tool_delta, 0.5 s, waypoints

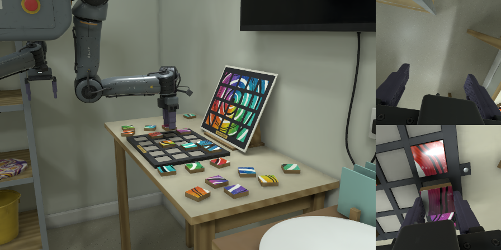R -80 389 1435, 0 100 0, -42 0 91, 49. L -634 279 1515, 0 100 0, 91 0 42, 94. Base. Camera 1246, 0 26 96, 100 1 0

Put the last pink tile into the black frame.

R500498525500500500494 L500500500 B500500500
